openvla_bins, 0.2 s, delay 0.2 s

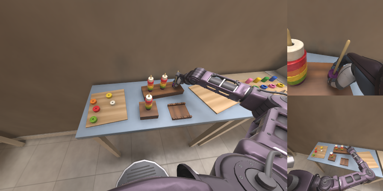R 208 -74 643, -36 52 78, 30 -72 62, 22, tips 13 21 104, 20 55 105, 5 57 105, -8 35 50, -18 34 45. Base. Camera 1353, 0 -65 -76

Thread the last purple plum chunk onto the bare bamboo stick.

128 128 128 128 128 128 79 128 124 128 128 131 128 128 130 128 128 128 128 128 128 128 128 128 128
